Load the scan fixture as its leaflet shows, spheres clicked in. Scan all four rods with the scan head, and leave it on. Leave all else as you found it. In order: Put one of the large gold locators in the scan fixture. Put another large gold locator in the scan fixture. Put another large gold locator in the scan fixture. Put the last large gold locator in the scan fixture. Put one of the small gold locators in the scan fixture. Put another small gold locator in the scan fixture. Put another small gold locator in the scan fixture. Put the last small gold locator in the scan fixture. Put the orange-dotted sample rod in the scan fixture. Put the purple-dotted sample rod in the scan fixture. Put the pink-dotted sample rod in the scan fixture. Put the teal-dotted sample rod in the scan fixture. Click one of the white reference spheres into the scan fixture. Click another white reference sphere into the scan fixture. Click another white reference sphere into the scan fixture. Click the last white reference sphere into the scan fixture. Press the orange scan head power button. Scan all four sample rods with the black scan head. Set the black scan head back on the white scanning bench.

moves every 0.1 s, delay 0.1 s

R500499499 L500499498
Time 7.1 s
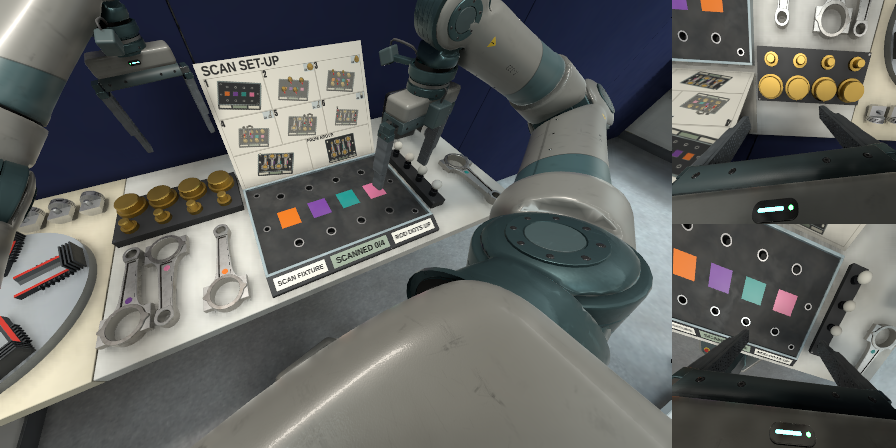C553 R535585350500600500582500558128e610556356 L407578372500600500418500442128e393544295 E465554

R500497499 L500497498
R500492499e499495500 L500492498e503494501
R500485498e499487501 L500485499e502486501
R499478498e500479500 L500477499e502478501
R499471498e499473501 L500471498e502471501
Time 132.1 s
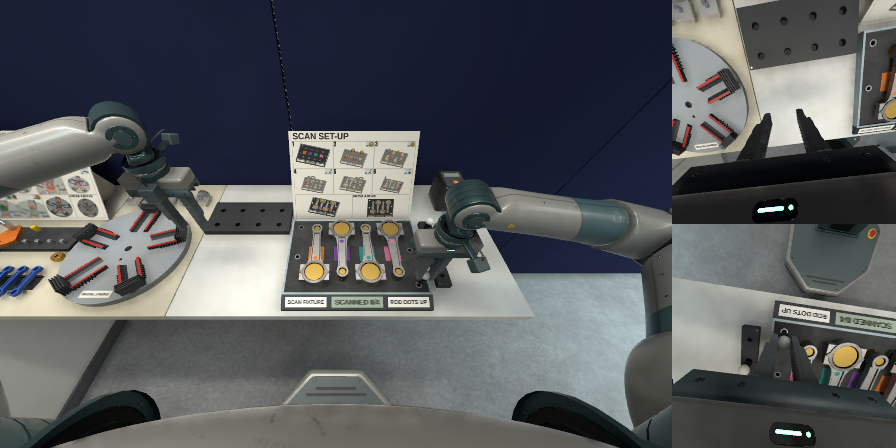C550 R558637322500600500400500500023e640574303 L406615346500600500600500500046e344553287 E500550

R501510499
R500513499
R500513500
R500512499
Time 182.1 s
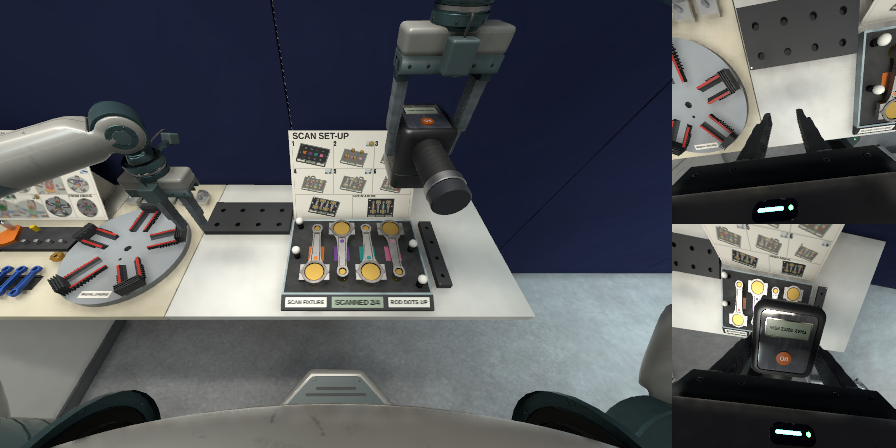C550 R534557343501600500600499502093e615507317 L406615345500600500600500500046e344552287 E500550

R456497499e462492517
R456497499e461492516
R456496499e461493515
R457496498e460493514
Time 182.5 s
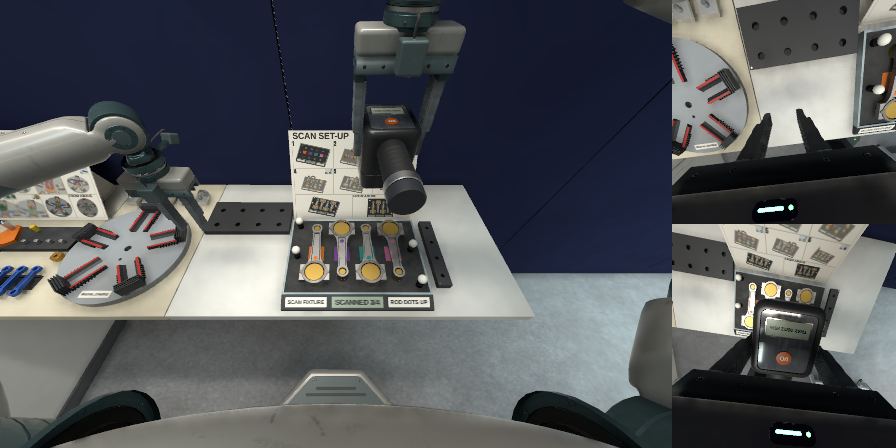C550 R522557343501600500600499502093e602504323 L406615345500600500600500500046e344552287 E500550

R457496498e460494513
R457497498e458495512
R457497498e459495510
R457497498e458496509
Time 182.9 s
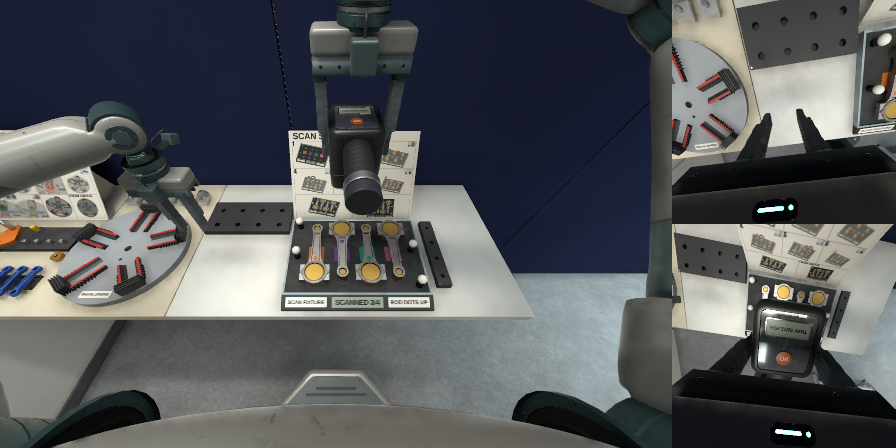C550 R506557343501600500600499502093e590502327 L406615345500600500600500500046e344552287 E500550

R458496498e459496508
R463496498e463497506
R470496498e470498504
R481497498e480500503
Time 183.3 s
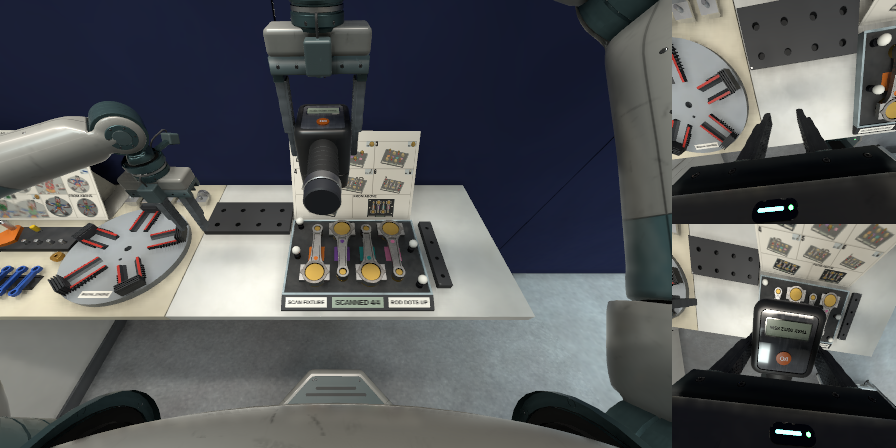C550 R492557343501600500600499502093e577500329 L406615345500600500600500500046e345552287 E500550

Re490501502
R498496499
hold
hold
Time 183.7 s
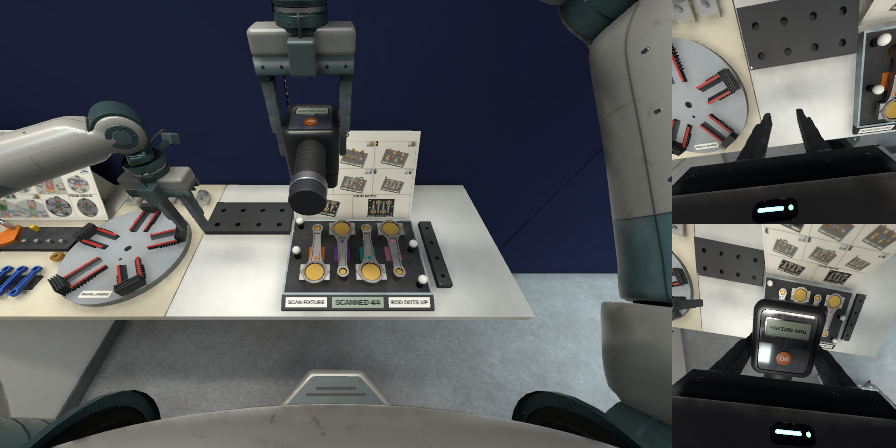C550 R489558343500600500600500502093e572500330 L406615345500600500600500500046e345552287 E500550

hold
hold
hold
R503496498
hold
